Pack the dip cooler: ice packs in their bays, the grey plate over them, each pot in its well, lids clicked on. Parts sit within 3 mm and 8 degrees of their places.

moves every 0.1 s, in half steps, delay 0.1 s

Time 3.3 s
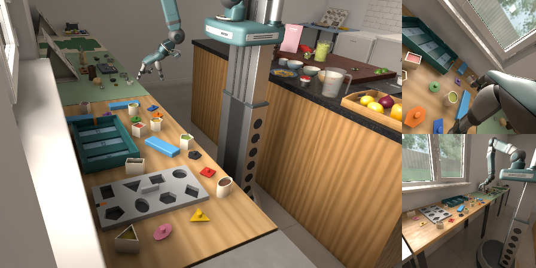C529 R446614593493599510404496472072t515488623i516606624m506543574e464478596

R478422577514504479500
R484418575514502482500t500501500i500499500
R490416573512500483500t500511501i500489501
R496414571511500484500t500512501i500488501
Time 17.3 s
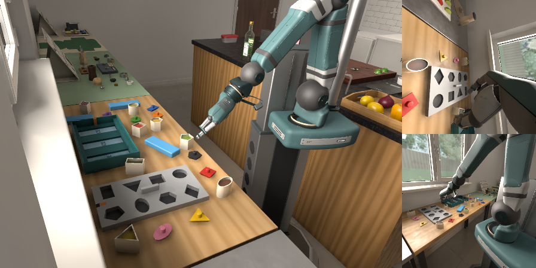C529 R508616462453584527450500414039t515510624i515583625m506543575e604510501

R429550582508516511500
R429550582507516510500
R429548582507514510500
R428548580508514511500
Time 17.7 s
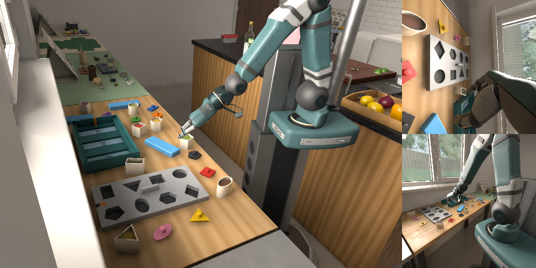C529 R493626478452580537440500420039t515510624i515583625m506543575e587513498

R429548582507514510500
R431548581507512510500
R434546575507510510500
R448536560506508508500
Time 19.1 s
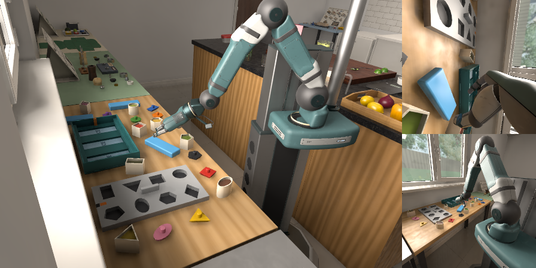C529 R470642505450570550429500430039t515510624i515583625m506543575e560526502

R500554503
R501556502500500500500t500506500i501495500
R501550502
R500538500i500495500
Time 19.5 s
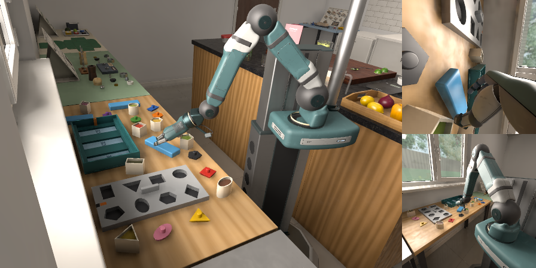C529 R471654505450571550429500430035t515512624i515581625m506543575e552532502

R502522499t500504500i499500500
Ri500496500m500500499
Rt501511499i501488499m500500497
Rt502518497i502481497
Rt502519496i502481496m500500497
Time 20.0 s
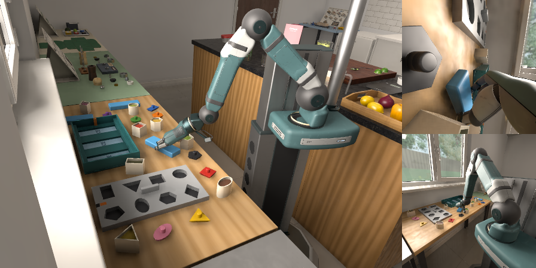C529 R471658505450570550429500430030t515516625i515578625m506544573e549536502

R500496500t502521496i502479496m500500497
R500478500m500500497
R500454500m500500497
R504426492500498500500m500500497
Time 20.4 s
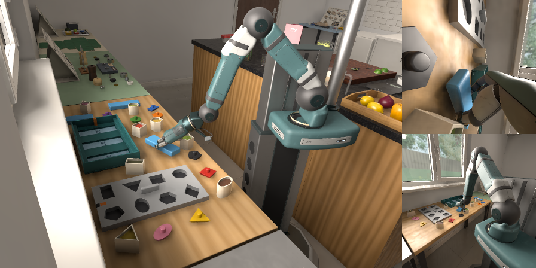C529 R470655505450571550429500430029t516516624i515577625m506544569e550535502

R509408478500496500500
R516410455500490500500t500521496m500500497
R526424432500486500500
R528434418500482500500m500500497
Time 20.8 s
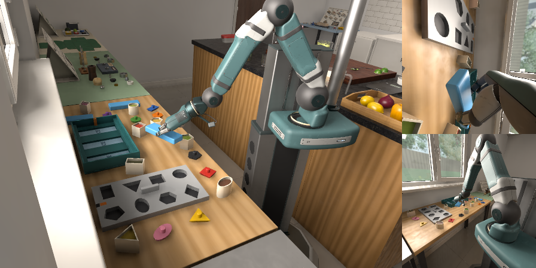C529 R473637498447570548433500426029t516516624i515577625m506544566e564524500

R532440413500480500500
R532442410500480500500
R533444407499480498500m500501499
R531442406499480498500
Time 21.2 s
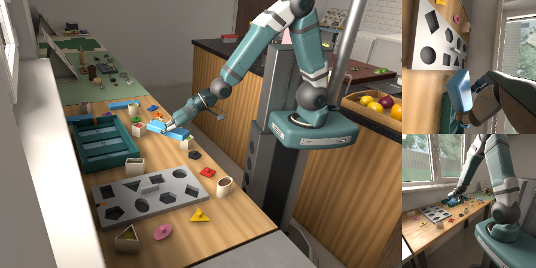C529 R479624480441570540444500417029t515516624i515577625m506544563e577517497

R531442406500478500500
R533442407500478500500
R533444407500478500500
R533444407499480498500
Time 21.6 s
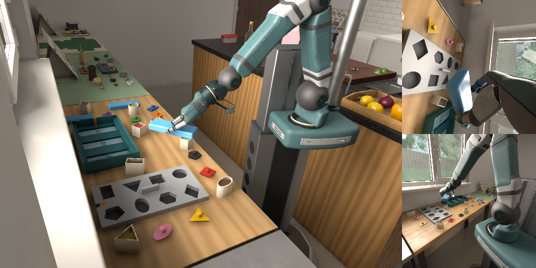C529 R485612460436570531457501410030t515516624i515577625m506545563e589513496

R532446410499480498500
R525456428498484501500
R517470449498488501500
R508486471
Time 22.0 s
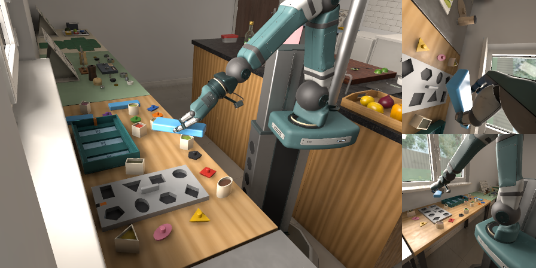C529 R491601444433570522469500405030t515516624i515577625m506545563e596512496

hold
hold
hold
R502498499
B496500503
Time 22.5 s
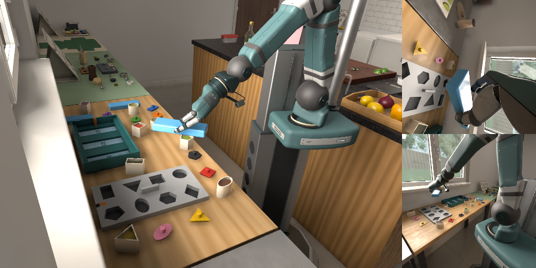C529 R491600442432571521471500404030t515516624i515577625m506545563e596512496

B488500508
B478500514
B469499519
Rt499521496i503479496 B461499525
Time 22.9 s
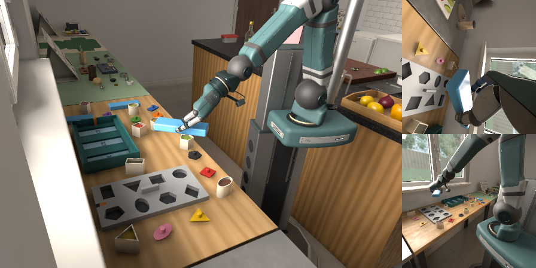C529 R492600444432571519473500404030t515516624i515577625m506545563e596512500

B454499529
R500500500 B447499533
B441498538
R501498502 B437498541
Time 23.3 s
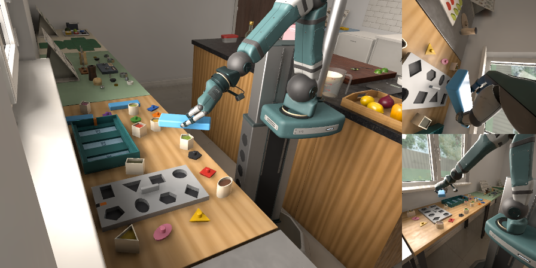C529 R495601453430571513481500402030t514516624i516577625m506545563e593512518

B433497542
B431497544
B429497544
Rt502521496 B429497544
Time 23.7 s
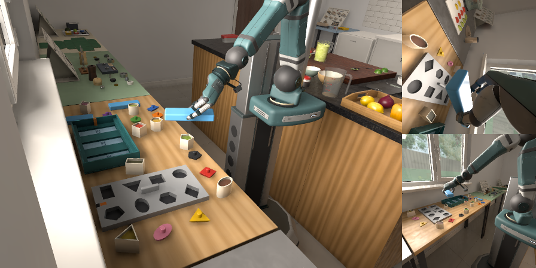C529 R498600467429571504494500400030t514516624i516577625m506545563e587512544

B431497544
B433497543
R500500497 B437498539
B441498536
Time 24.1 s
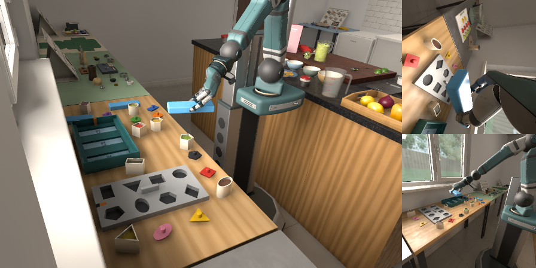C529 R499600482429571495507500400030t514516624i516577625m506545563e577512570

B447498534
B454498530
B461499524
B469499518
